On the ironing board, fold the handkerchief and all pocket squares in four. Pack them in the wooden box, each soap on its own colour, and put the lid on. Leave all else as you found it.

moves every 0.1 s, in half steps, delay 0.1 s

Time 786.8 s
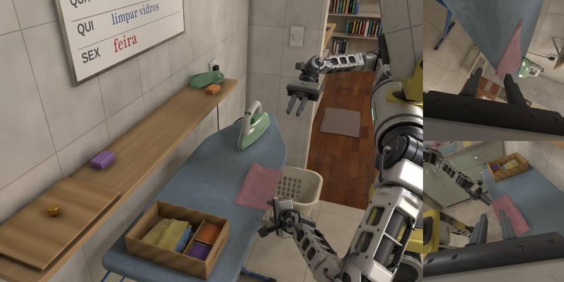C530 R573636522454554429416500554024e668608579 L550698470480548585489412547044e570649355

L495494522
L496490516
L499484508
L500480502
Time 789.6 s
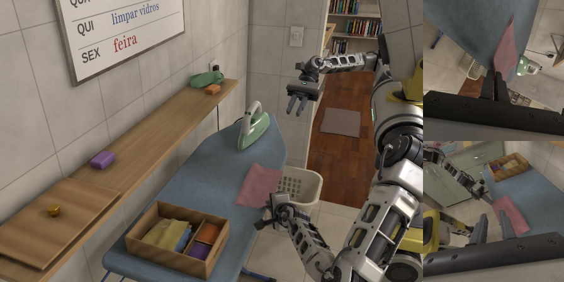C530 R573636522454554429416500554024e668608579 L549695474481547586490412546004e567649357

hold
L500498500
L499492504496502499500e481488504
L499482508492502499504e468478510
L496470512486502496500
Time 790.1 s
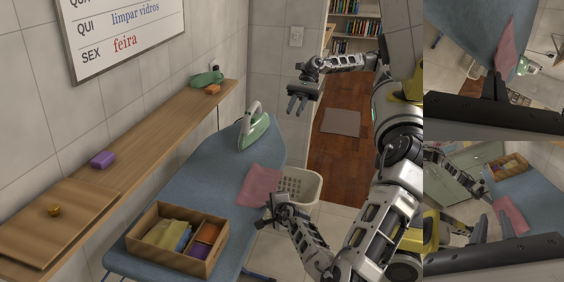C530 R573636522454554429416500554024e668608579 L549694474482548586490412547002e565648358

L498462514482504496500
L498456514478506495500
L497452510476506495500
L499448508476508495500
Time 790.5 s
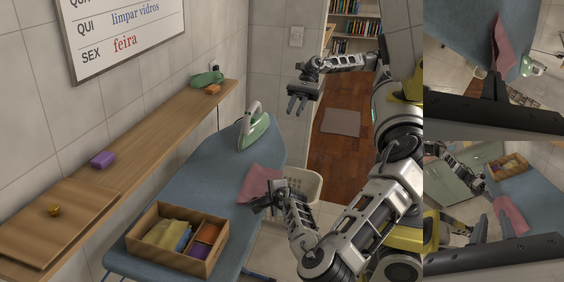C530 R573636522454554429416500554024e668608579 L549686477485559580490419558002e555640362

L499448506476512497500
L497446504476512497500
L499446504476514497500
L501446506476514497500
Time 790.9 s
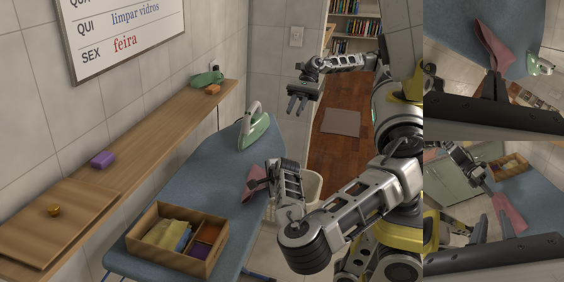C530 R573636522454554429416500554024e668608579 L548675478492572568493431572002e546629369

L501446508478516497500
L499446510478518499500e472448547
L498446512478520501500e473446549
L500444514480522501500e477450549
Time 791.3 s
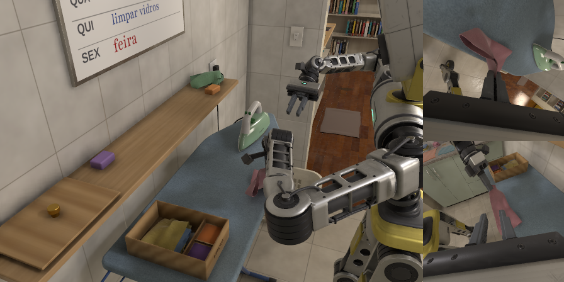C530 R573636522454554429416500554024e668608579 L548663479501583555502445583002e539618377

L500446514480524501500
L500450512482524502500
L503454508484524502500
L505458505486526502500
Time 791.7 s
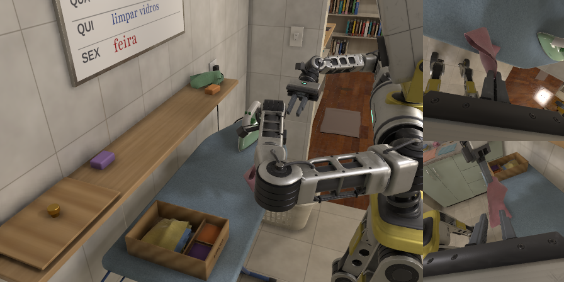C530 R573636522454554429416500554024e668610579 L548651482508591541518458589002e535608388

L506458503488528502500
L506462503490530503500
L506462503491530505500
L504466501491530505500
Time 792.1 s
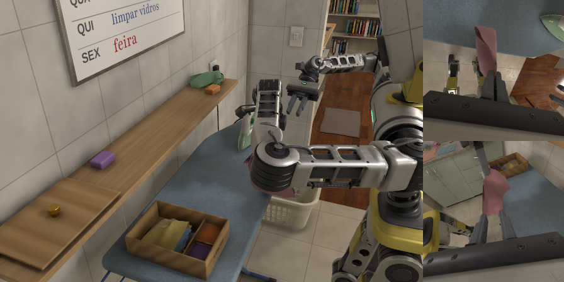C530 R573636522454554429416500554024e668609579 L549642483513594530537467587002e534602396

L504470501493530505500
L504476499493528505500
L504480499495528505500
L502484498497528508500
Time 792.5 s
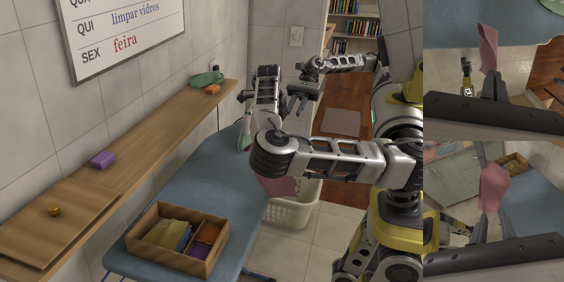C530 R573636522454554429416500554024e668609579 L550635483515597521557474578002e535598401

L502488498501526510500e501484506
L502490498502526512500
L501492496504526515500
L501492494504526515500
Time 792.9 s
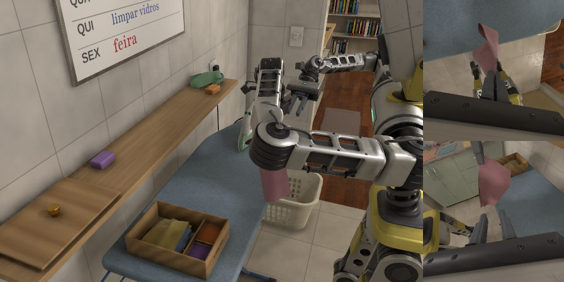C530 R573635522454553429416499554024e668608579 L551632483512598518574479564002e535595403

L501490494506524515500
L503492494506524517500
L505492495506526517500
L503492494506526517500
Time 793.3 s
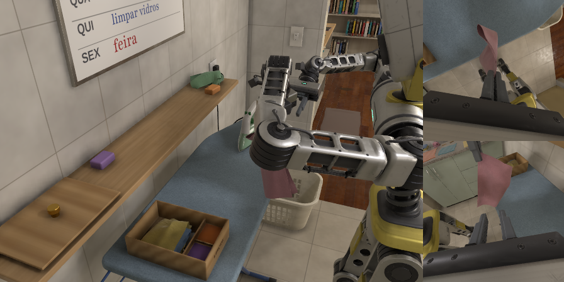C530 R573636522454554429416500554024e668609579 L551630481504598521587486548002e535594402

L503492492508524517500
L503492492508524517500
L503494492508526517500
L503494490510526517500
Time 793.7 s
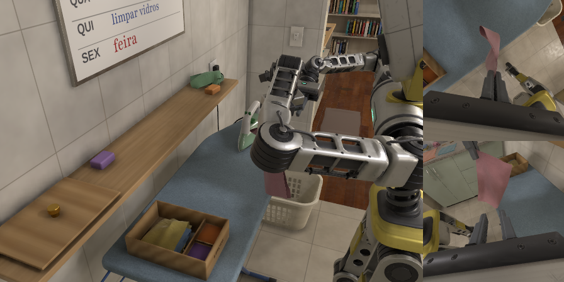C530 R573636522454554429416500554024e668609579 L552629480496596526595496530002e535594398

L504494488510524517500
L504496488510524517500
L506498489508524519500
L506498489508522517500
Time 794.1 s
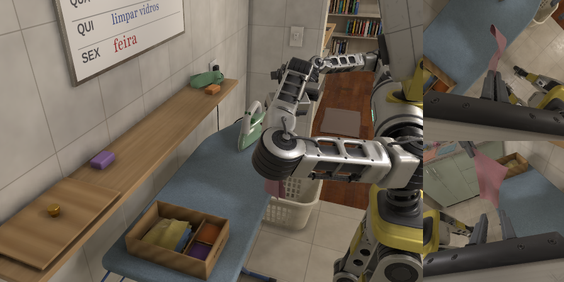C530 R573636522454553429416500554024e668609579 L553628478489593535599508511002e536595393

L504496488508520515500
L503498490507516511500
L503500492505510509500
L500500498501506504500
